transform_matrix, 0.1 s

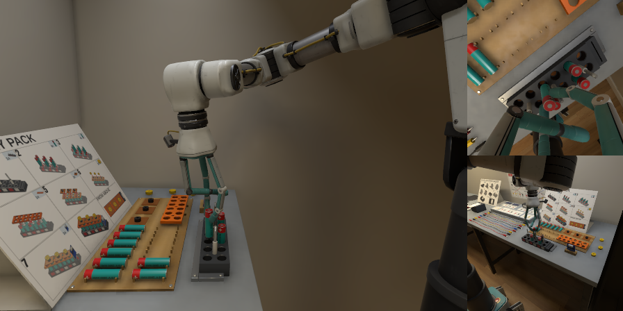R 417 -236 97, -15 -6 -99, -91 -39 16, 42, tips 0 53 154, 14 6 201, -13 6 202. Base. Camera 405 304 351, -8 -98 -21, -100 7 5
matrix: 0.395 -0.906 -0.148 0.417 -0.919 -0.391 -0.061 -0.236 -0.003 0.160 -0.987 0.097; gripper: 0.042; thumb: 0.000 0.053 0.154; index: 0.014 0.006 0.201; middle: -0.013 0.006 0.202
base: 0.000 0.000 0.000

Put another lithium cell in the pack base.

matrix: 0.396 -0.907 -0.144 0.418 -0.918 -0.391 -0.059 -0.236 -0.003 0.155 -0.988 0.095; gripper: 0.027; index: 0.006 0.005 0.199; middle: -0.006 0.005 0.199
